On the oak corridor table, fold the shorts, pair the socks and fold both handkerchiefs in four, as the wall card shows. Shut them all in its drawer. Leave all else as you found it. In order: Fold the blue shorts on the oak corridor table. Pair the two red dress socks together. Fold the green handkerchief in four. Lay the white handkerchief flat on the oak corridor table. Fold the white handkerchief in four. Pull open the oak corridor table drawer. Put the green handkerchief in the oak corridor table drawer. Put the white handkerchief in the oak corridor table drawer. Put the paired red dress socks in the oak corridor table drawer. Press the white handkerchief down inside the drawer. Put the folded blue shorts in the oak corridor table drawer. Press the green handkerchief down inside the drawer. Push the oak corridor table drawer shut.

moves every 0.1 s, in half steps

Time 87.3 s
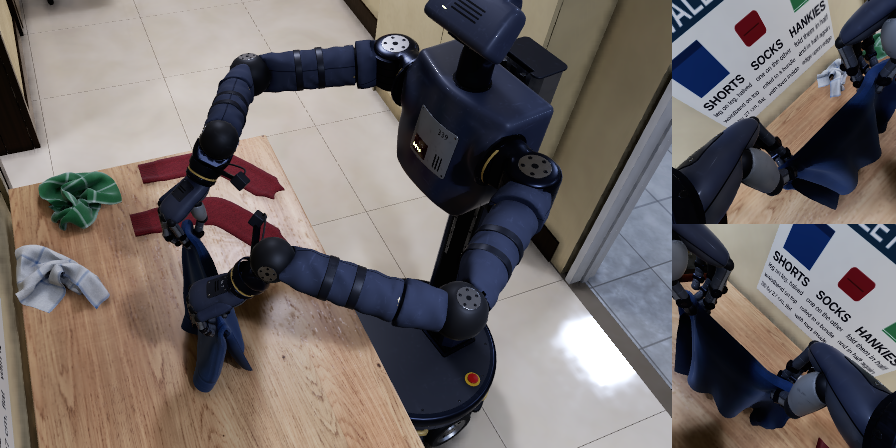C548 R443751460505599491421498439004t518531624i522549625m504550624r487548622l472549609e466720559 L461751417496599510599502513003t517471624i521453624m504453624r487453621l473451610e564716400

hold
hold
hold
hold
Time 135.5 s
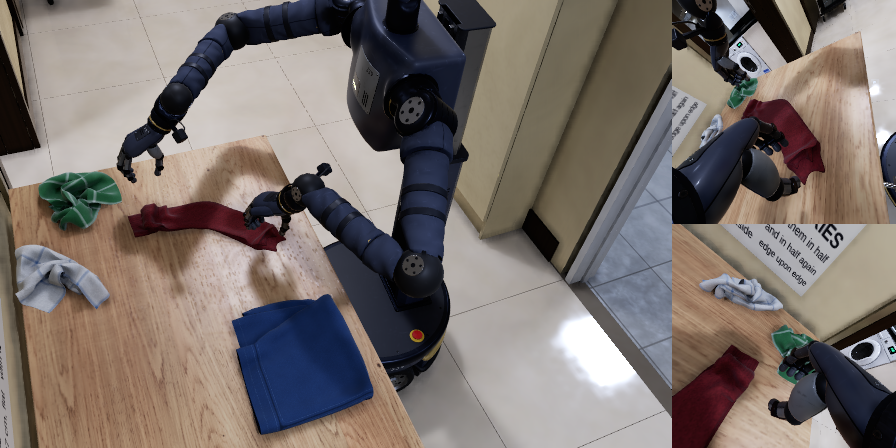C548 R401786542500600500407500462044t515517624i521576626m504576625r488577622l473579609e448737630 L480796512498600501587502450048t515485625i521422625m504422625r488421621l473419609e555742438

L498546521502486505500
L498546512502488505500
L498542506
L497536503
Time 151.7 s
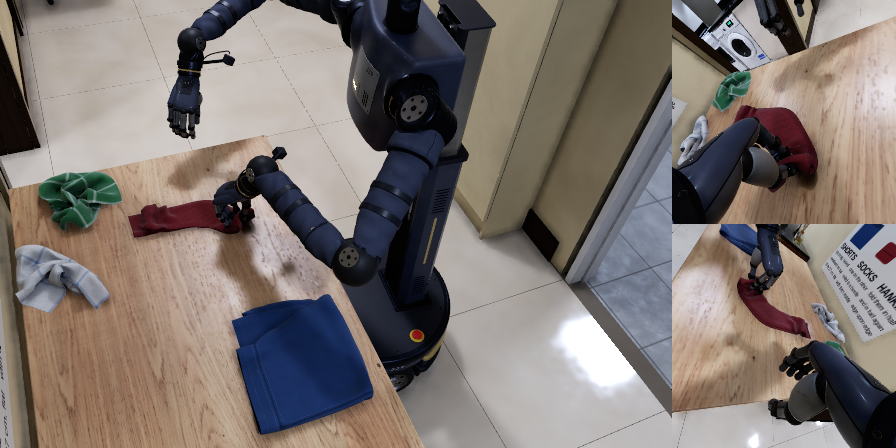C548 R423789592500600500487500401044t515517624i521576626m504576625r488577622l473579609e469728680 L459802525510599494588488454002t515467625i521450625m505450625r488453622l472451609e525754454

L487488506488498476500
L484490507488496476500
L484492509488496476500
L481494510488496476500
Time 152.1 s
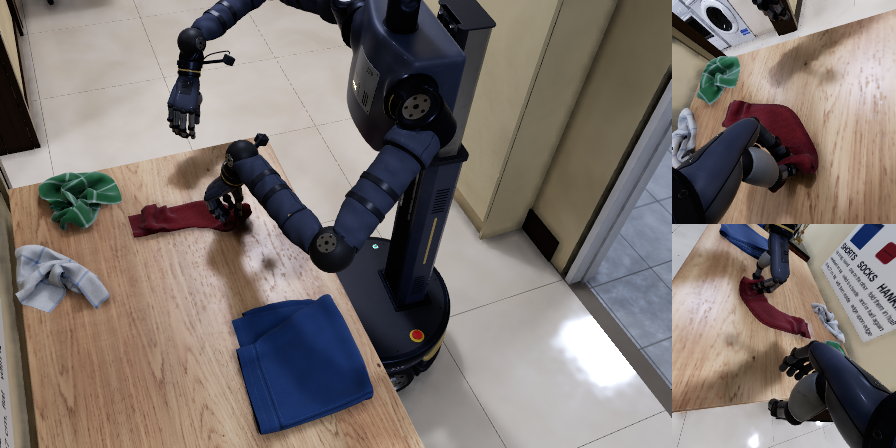C548 R423789592500600501487500401044t515517624i521576626m504576625r488577622l473579609e469728680 L456799527528595486585469458002t514467625i521450625m505450625r488453622l472451609e514752461

L481494510489498479500
L481496510489498479500
L479498509488496476500
L479500509488496476500
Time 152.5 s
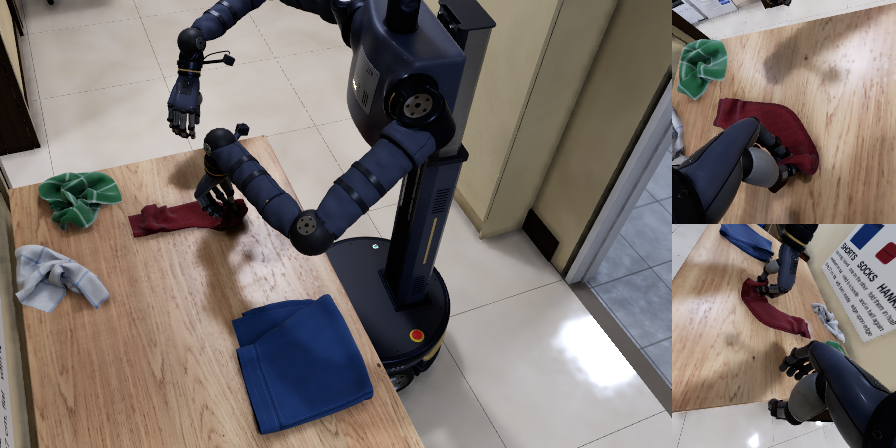C548 R423789592500600501487500401044t515517624i521576626m504576625r488577622l473579609e469728680 L453798528544587479579451463002t514467625i521450625m505450625r488453622l472451609e503749469

L480502507488496476500
L480506507490496477500
L480508507490496477500
L480512507490496477500
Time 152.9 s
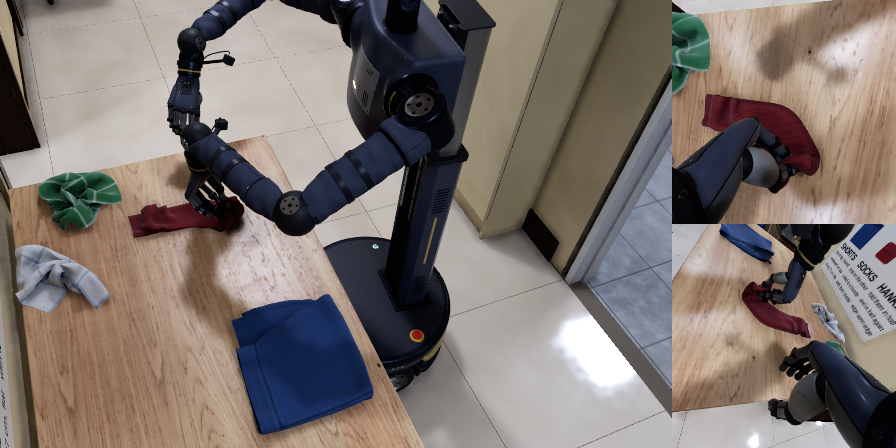C548 R423789592500600501487500401044t515517624i521576626m504576625r488577622l473579609e469728680 L449799530560576474570435470002t514467626i521450625m505451625r488453622l472451609e495747480

L480514507490498477500
L483514506491498479500
L487512506493498484500
L490510503495498490500
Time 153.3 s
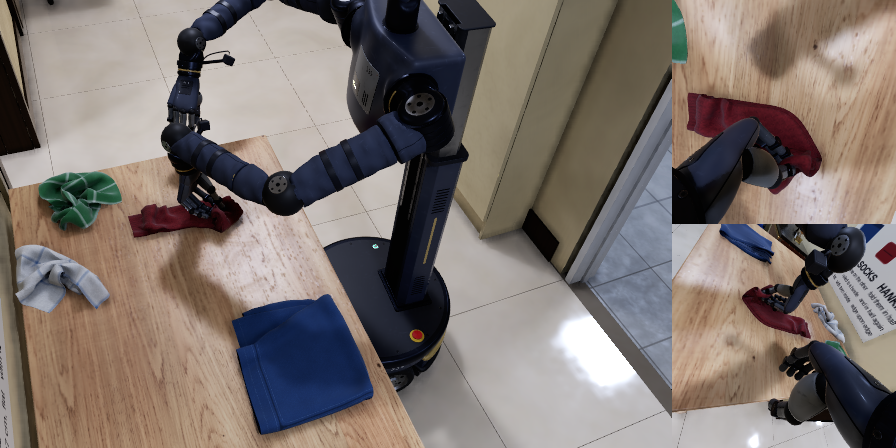C548 R423789593500600500487500401044t515517624i521576626m504576625r488577622l473579609e469728680 L446802531571564471559423476002t514467626i521451625m505451624r488453622l472451609e489745492

L494506500496498494500
hold
L499500502
hold
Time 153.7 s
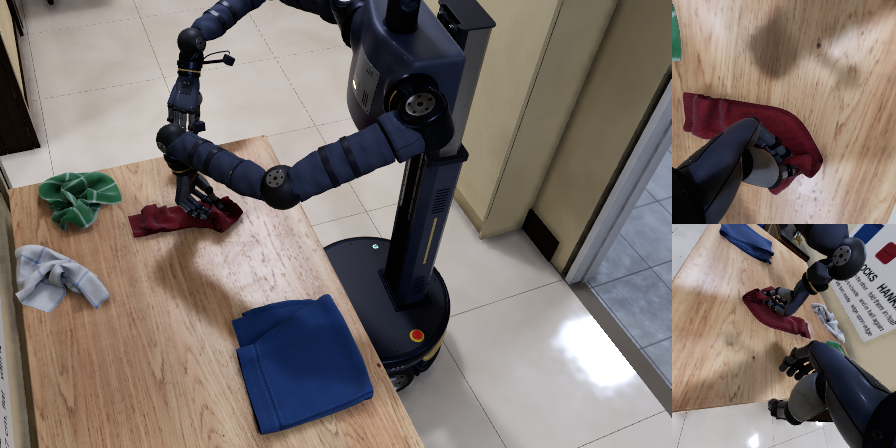C548 R423789592500600500487500401044t515517624i521576626m504576625r488577622l473579609e469728680 L445802531573561471557421478002t514467626i521451625m505451624r488453622l472451609e488745495

L500500500
hold
hold
L499500497
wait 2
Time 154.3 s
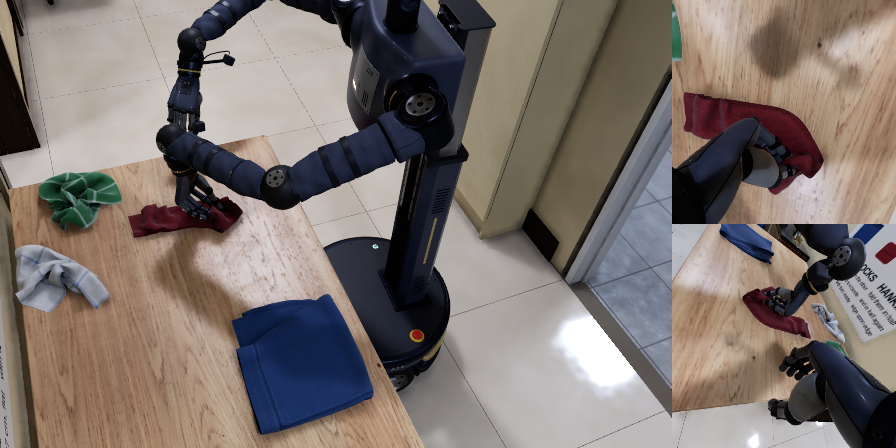C548 R423789592500600500487500401044t515517624i521576626m504576625r488577622l473579609e469728680 L445802531573562471558421478002t514467626i521451625m505451624r488453622l472451609e488745495

hold
L499502502
L497504503
L495506507
L495504507
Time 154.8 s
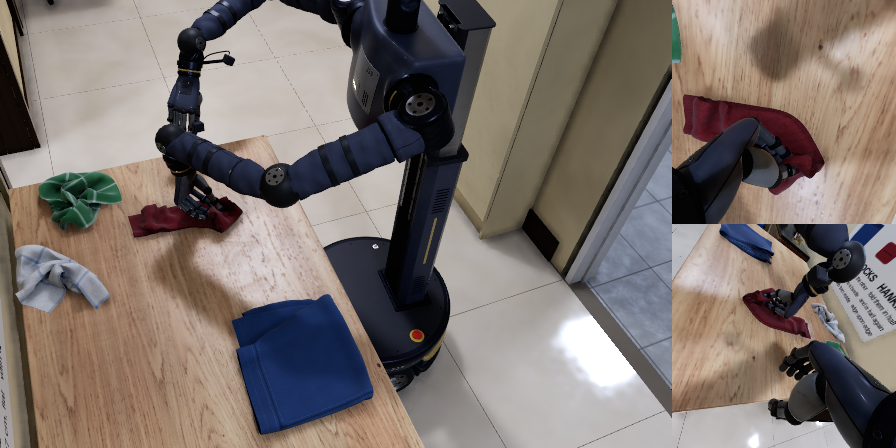C548 R423789592500600500487500401044t515517624i521576626m504576625r488577622l473579609e469728680 L444803532573562471558421478002t514467626i521451625m505451624r488453622l472451609e488745496

L499502504
hold
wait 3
L501500503
hold
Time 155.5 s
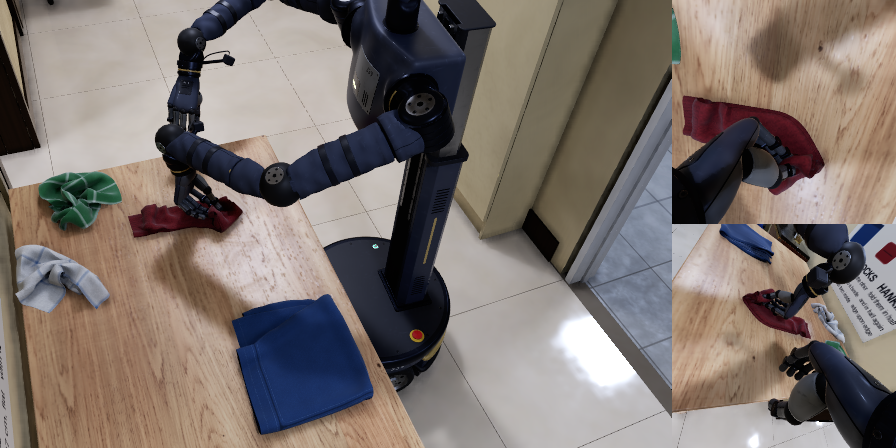C548 R423789592500600500487500401044t515517624i521576626m504576625r488577622l473579609e469728680 L444803532573562471558421478002t514467626i521451625m505451624r488453622l472451609e487745497

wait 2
L500498500t504465485i499516493m500506497r500498500l500498500
L497498501t502481493i500503498m499497499r500493500l499493501
L497496501t501499498i501489500m499487501r499480502l499483501
L497496501t501506499i501484500m499488500r500486500l501487500
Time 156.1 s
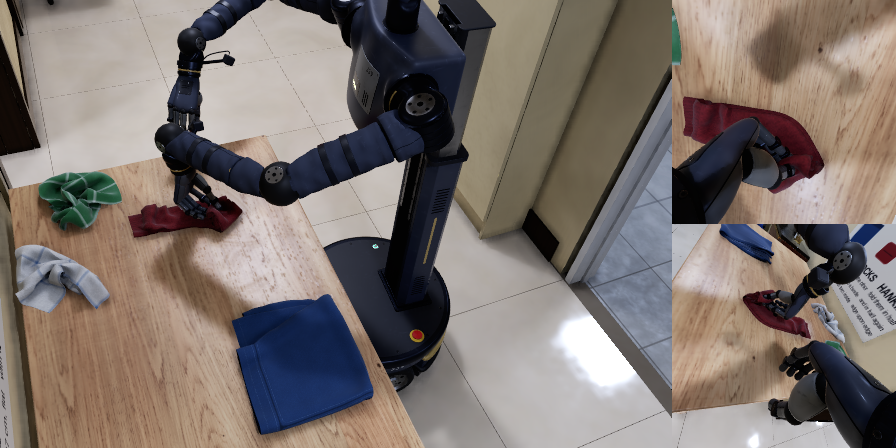C548 R423789592500600500487500401044t515517624i521576626m504576625r488577622l473579609e469728680 L443803533573562471558421478005t514466625i521447626m504446624r487445622l471443610e487744497

L497496501t501508499i500484498m500486500l501489499
Lt501507500m500492500r500495499l501494499
L497498501t501502500i500497500m500496501r500496500
L497498501
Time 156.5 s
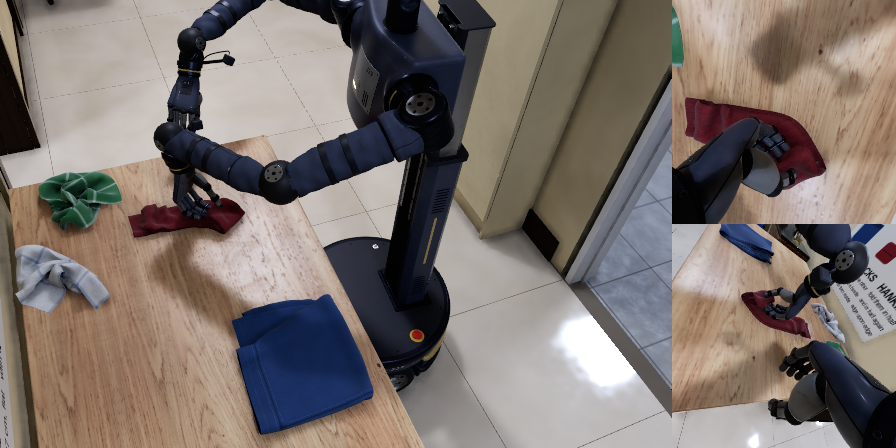C548 R423789592500600500487500401044t515517624i521576626m504576625r488577622l473579609e469728680 L443802533573562471557421478026t515473624i521432625m504433625r487434622l473432609e487744498

L497496501t500499500
Li500501500
hold
L500500500
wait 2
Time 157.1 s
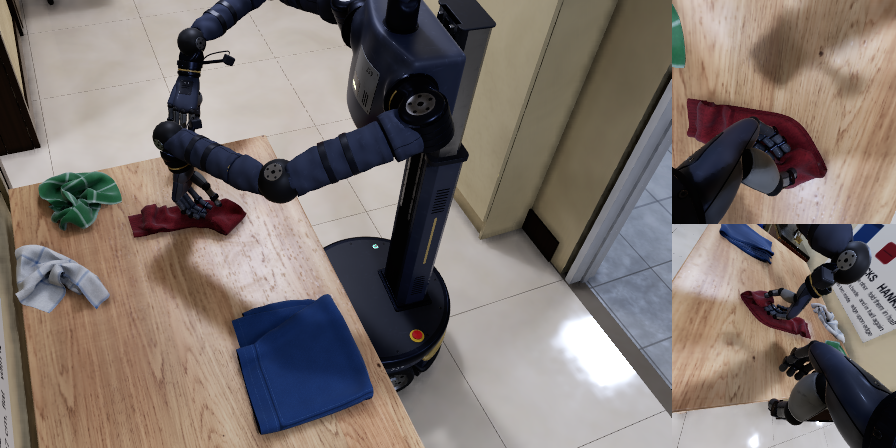C548 R423789592500600500487500401044t515517624i521576626m504576625r488577622l473579609e469728680 L442802533573562471557421478024t515473624i521433625m504433625r487433622l473431609e487744498

L489488506502500505500t500509500i500491500m500491500r500491500l500491500
L477478510503500508500t500513500i500488500m500487500r500490500l500489500
L473470513506500513500r500489500l500490500
L479466511507500516500l500494500
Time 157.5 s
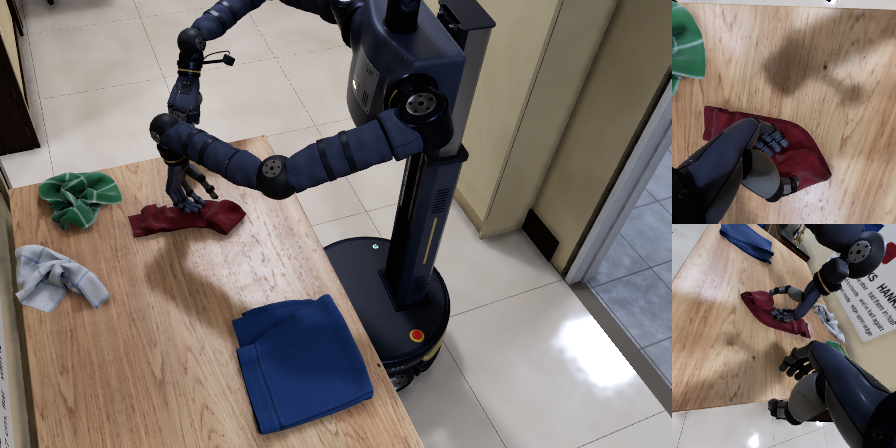C548 R423789593500600500487500401044t515517624i521576626m504576625r488577622l473579609e469728680 L438797536568568473563426475048t515484624i521422625m504421626r487422622l472420609e486742499

L490468505508500523500
L506472496509500527500
L519474490511500528500e530506422
L524476488513500528500
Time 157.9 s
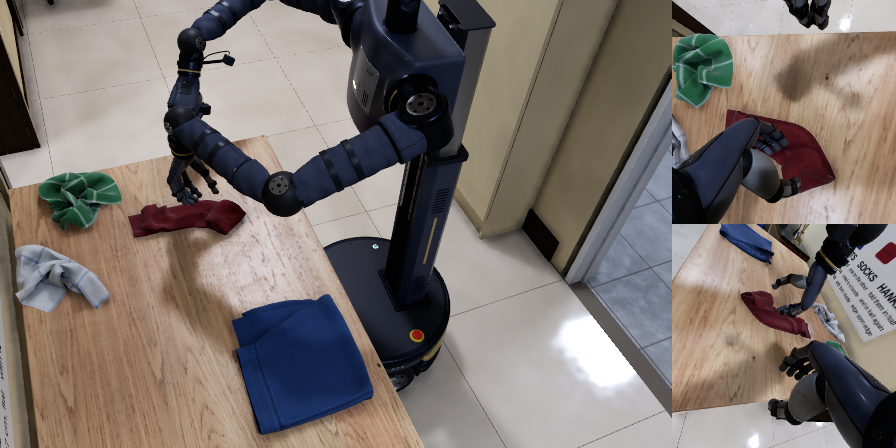C548 R423789592500600500487500401044t515517624i521576626m504576625r488577622l473579609e469728680 L439792535554581478576442471050t515486624i521421625m504420625r487420622l472418609e489742487

L527478487513500528500
L528480487513500528500
L531482486511500528500
L534486485511500528500
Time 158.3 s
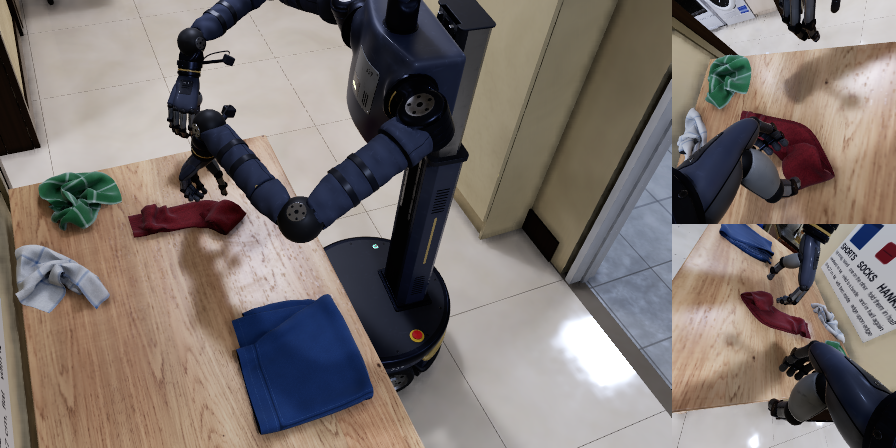C548 R423789592500600500487500401044t515517624i521576626m504576625r488577622l473579609e469728680 L444788532534593485586463466050t515486624i521421625m504420625r487420622l472418609e499744472

L532492484513500528500
L532496484513500528500
L532498484511500528500
L531500486511500526500
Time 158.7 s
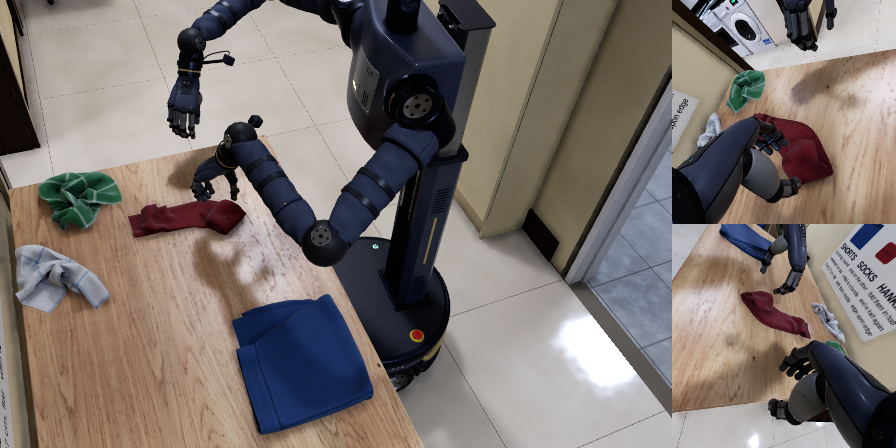C548 R423789592500600500487500401044t515517624i521576626m504576625r488577622l473579609e469728680 L450787529514599494592485464050t515486624i521421625m504420625r487420622l472418609e511748460

L531502486511500528500
L531502486511500528500
L531504486511500526500
L527506487511500521500
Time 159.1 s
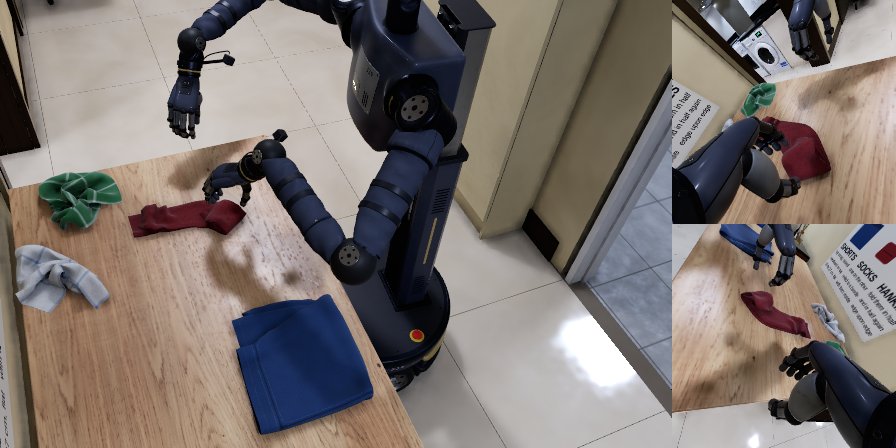C548 R423789592500600500487500401044t515517624i521576626m504576625r488577622l473579609e469728680 L456788527494600502593506464050t515486624i521421625m504420625r487420622l472418609e526752452

L519506490507500516500
L513504494504500512500
R499500502 L507502498
hold
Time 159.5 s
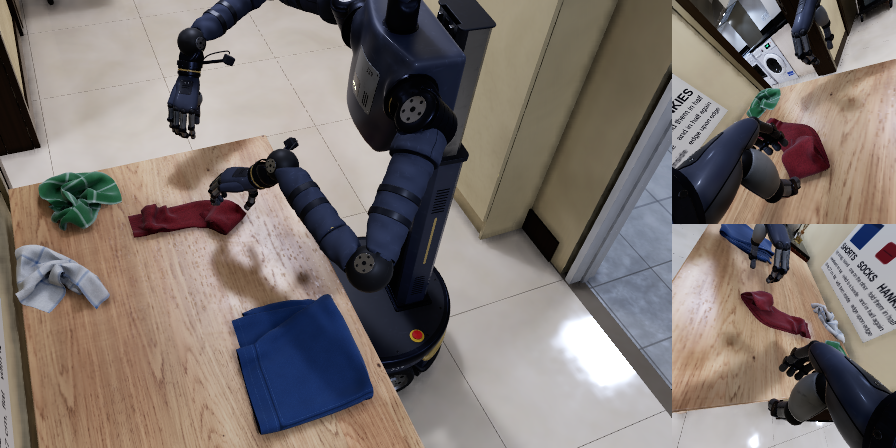C548 R423789593500600500487500401044t515517624i521576626m504576625r488577622l473579609e469728680 L458788526486599505592514464050t515486624i521421625m504420625r487420622l472418609e534753449

hold
R501500498 L501500498
L500502500500502500500t500499500r500502500l500502500
L499512504502506501500t500494500i500502500m500502500
L497524507501510503500t500498500
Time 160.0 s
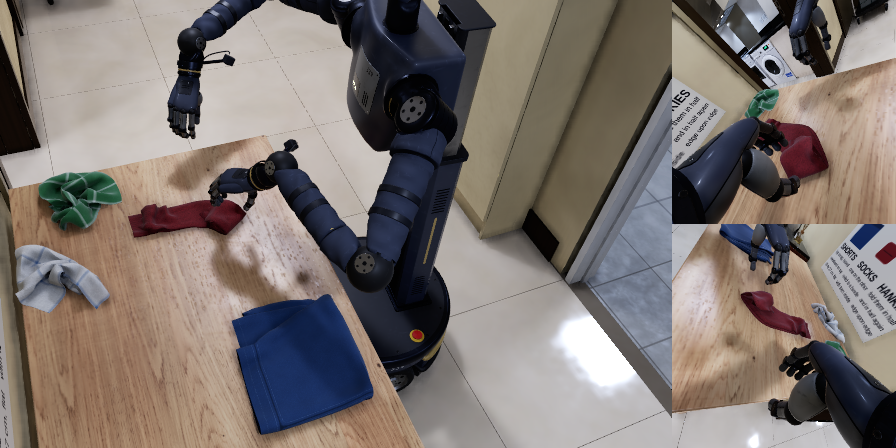C548 R423789592500600500487500401044t515517624i521576626m504576625r488577622l473579609e469728680 L458790526487599506591515461046t515483624i521422625m504421625r487422622l472420609e534754449

L496536509502516505500t500496500
R499500502 L496544511504520506500t500502500m500501500
L494548510503518503500
L494548510503514503500e500506504
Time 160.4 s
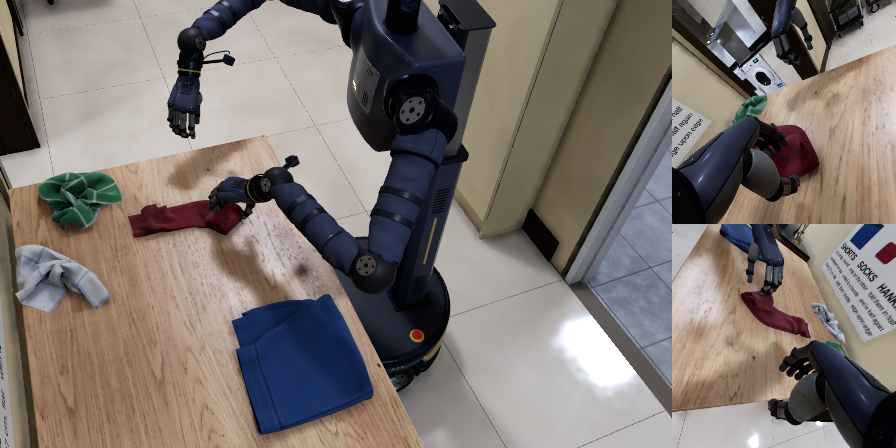C548 R423789593500600500487500401044t515517624i521576626m504576625r488577622l473579609e469728680 L456800529485598509585518450046t515483624i521423625m504423625r487422622l472420609e536756450

L493542508
L492536503
L494528504500502500500
L497520503
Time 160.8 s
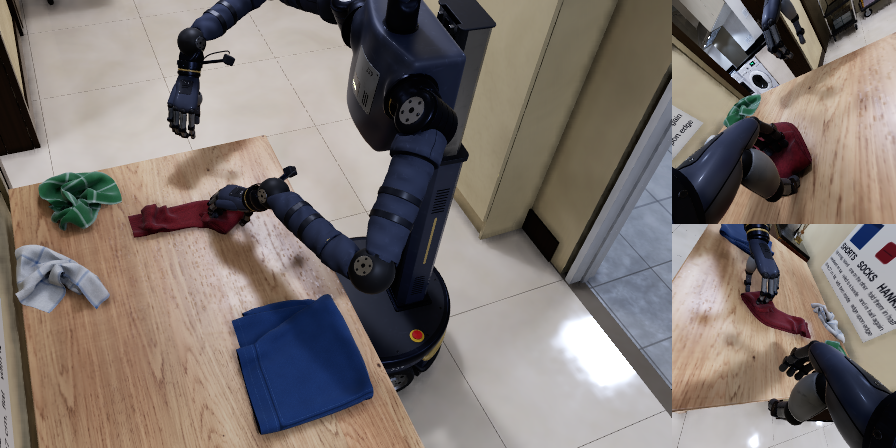C548 R423789593500600500487500401044t515517624i521576626m504576625r488577622l473579609e469728680 L455807530484598510583519448046t515484624i521423625m504423625r487422622l472420609e535758451

L497510501500500500500
hold
Lt500499501
hold
Lt500496500i500504500m500504500r500505500l500504500
L497508501t500495500m500505500l500505500
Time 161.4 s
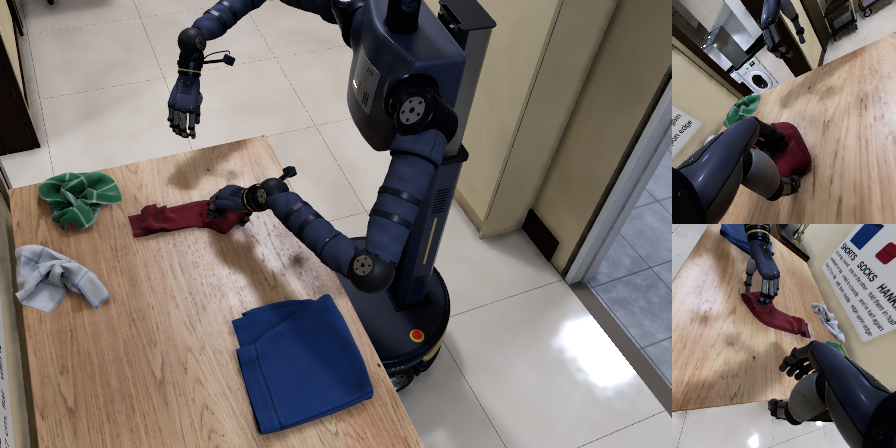C548 R423789593500600500487500401044t515517624i521576626m504576625r488577622l473579609e469728680 L455807530484598510584519448045t515484625i521424625m504424625r487423622l472421609e535758452

Lt500495500i500504500m500505500r500506500l500505500
L495506502t500495500i500504500m500505500r500506500l500505500
L495506502t500495500i500504500m500505500r500506500l500505500
L495506502t500495500i500504500m500505500r500506500l500505500
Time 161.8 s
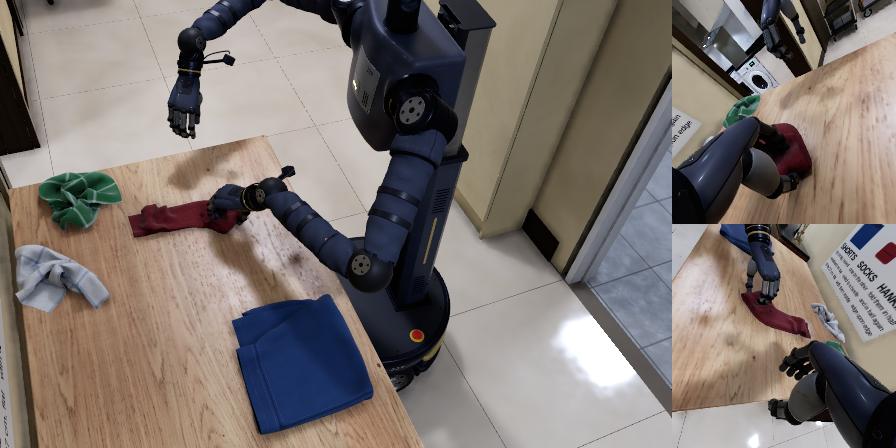C548 R423789593500600500487500401044t515517624i521576626m504576625r488577622l473579609e469728680 L454807531484598510583519448035t515479625i521429625m504430625r487431622l472428609e534758452

L496506500t500495500i500504500m500505500r500506500l500505500
R501500498 L496504500t500495500i500504500m500505500r500506500l500505500
L497504501t500495500i500504500m500505500r500506499l500505500
L497504501t500495500i500504500m500505500r500507499l500505500
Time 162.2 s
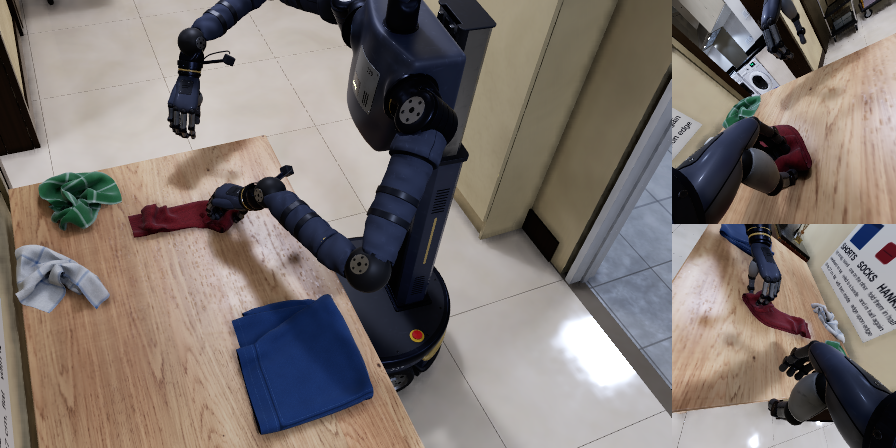C548 R423789592500600500487500401044t515517624i521576626m504576625r488577622l473579609e469728680 L453807531483598510583520448024t515474625i521434625m504435625r487437622l472434609e533758453

L497504501t500494500i500504500m500505500r500506499l500505500
L496504500t500494500i500504500m500505500r500505500l501505500
L496504500t500494500i500504500m500505500r500505500l501506500
L497506501t500494499i500504500m500505500r500505500l500505500
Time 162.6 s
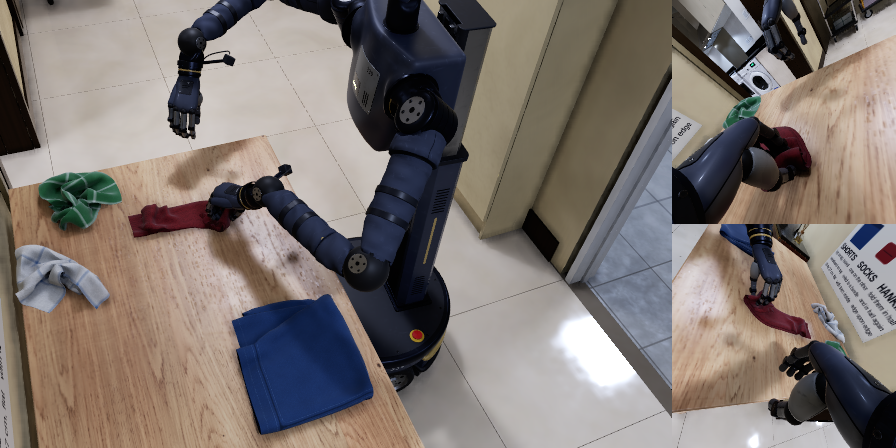C548 R423789592500600500487500401044t515517624i521576626m504576625r488577622l473579609e469728680 L452807532483598511583520448014t515468625i521439625m504440625r487444622l473441609e532759453

L497506501t500493499i500504500m500505500r500506500l500505500
L496506500t500493499i500505500m500506500r500506500l500505500
L496506500i500505500m500506500r500506499l500505500
Lt500498500i500506500m500501500r501505499l500506500
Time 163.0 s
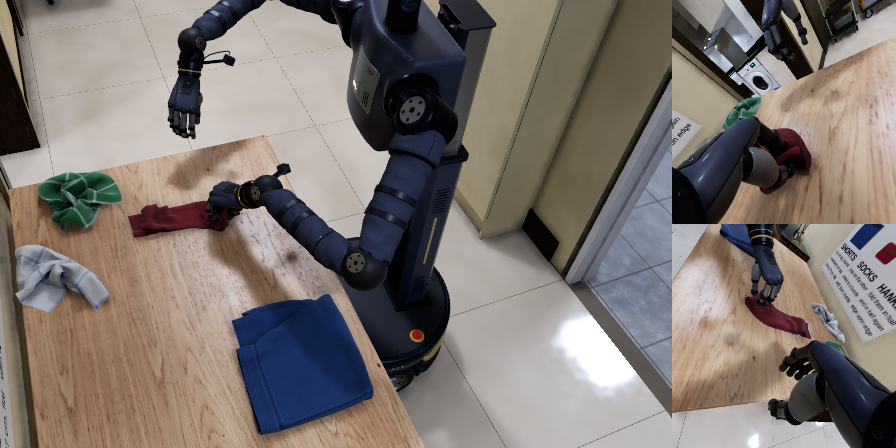C548 R423789592500600500487500401044t515517624i521576626m504576625r488577622l473579609e469728680 L451806532483598511583520448008t514466625i521443626m504444626r487450622l472447609e531759454

R498500499 Li500506500
L501506498t501497499i500507499
R500500500 Li500508498
Lt501487497m501502499l500499500
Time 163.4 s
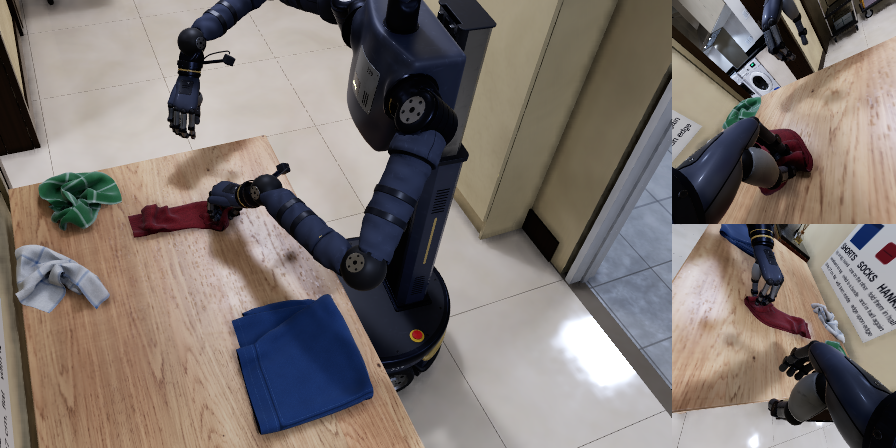C548 R423789592500600500487500401044t515517624i521576626m504576625r488577622l473579609e469728680 L450806532483598510583520448008t515468626i521447626m504444625r488451622l472451609e531759454

Lt502474492i499512495m501505498
Lt504464485i498518492m501508496
Lt504462482i498520491m500509496
Ll500501500
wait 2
